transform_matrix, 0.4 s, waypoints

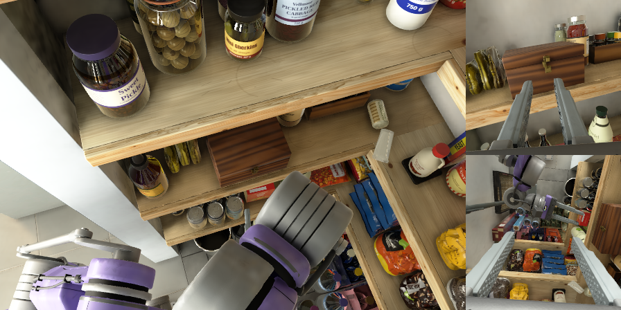R 406 77 357, 0 0 -100, 0 100 0, 80. L 436 209 67, 23 97 0, 97 -23 -4, 30. Camera 316 17 952, 12 37 -92, 95 -30 0
right matrix: -1.000 0.000 0.000 0.406 0.000 1.000 0.000 0.077 0.000 0.000 -1.000 0.357; gripper: 0.080
left matrix: 0.041 0.972 0.230 0.436 -0.011 -0.230 0.973 0.209 0.999 -0.042 0.001 0.067; gripper: 0.030

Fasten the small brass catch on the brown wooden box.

left matrix: 0.041 0.970 0.239 0.434 -0.011 -0.238 0.971 0.205 0.999 -0.042 0.000 0.066
